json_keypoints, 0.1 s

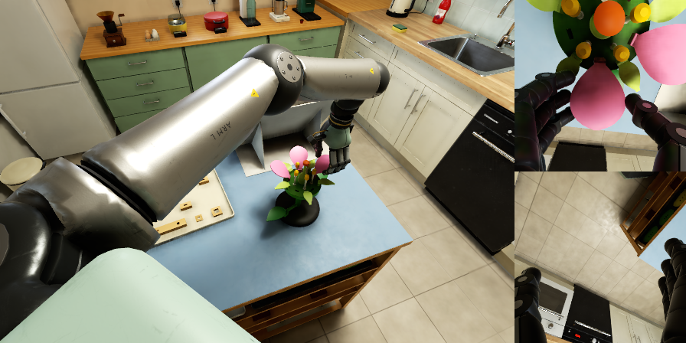R 464 -377 541, 0 0 -100, 0 100 0, 126, tips 0 -75 145, 23 74 147, 0 74 147, -23 74 147. L 699 172 214, -3 5 -100, 53 85 3, 57, tips 0 36 145, 23 -34 147, 0 -38 147, -23 -34 147. Base. Head 34 48. Camera 122 42 777, 56 37 -74, 55 -83 0
{"right": {"points": [464.1, -377.3, 660.8, 463.9, -450.1, 540.7, 463.9, -304.0, 540.9], "thumb": [0.0, -75.3, 145.1], "index": [23.0, 73.6, 146.7], "middle": [0.0, 73.6, 146.7], "ring": [-23.0, 73.6, 146.7]}, "left": {"points": [702.3, 166.4, 333.4, 719.3, 204.9, 214.7, 678.4, 139.9, 212.6], "thumb": [0.0, 36.0, 145.3], "index": [23.0, -34.4, 146.6], "middle": [0.0, -38.4, 147.2], "ring": [-23.0, -33.7, 146.7]}, "base": [0.0, 0.0, 0.000], "head": [0.585, 0.833]}

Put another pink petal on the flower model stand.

{"right": {"points": [463.9, -377.3, 660.8, 463.8, -450.3, 540.7, 463.8, -304.2, 540.8]}, "left": {"points": [701.6, 166.5, 330.7, 714.5, 198.4, 211.7, 681.9, 146.5, 210.0], "thumb": [0.0, 34.4, 145.1], "index": [23.0, -34.0, 146.6], "middle": [0.0, -34.7, 146.9], "ring": [-23.0, -33.5, 146.7]}, "head": [0.587, 0.833]}
